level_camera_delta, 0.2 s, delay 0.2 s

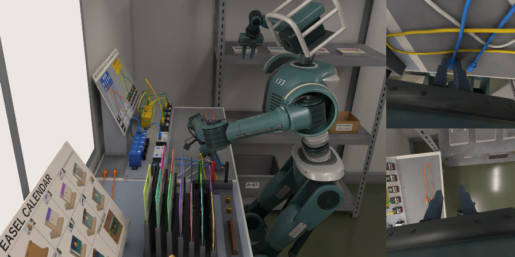R 280 452 1899, -7 94 34, 99 2 14, 32. L 119 787 1372, 45 88 -14, 27 1 96, 14. Base. Camera 807, 1 41 91, 100 -2 0

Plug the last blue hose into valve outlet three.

R500500500 L472451513509501526493 B500500500
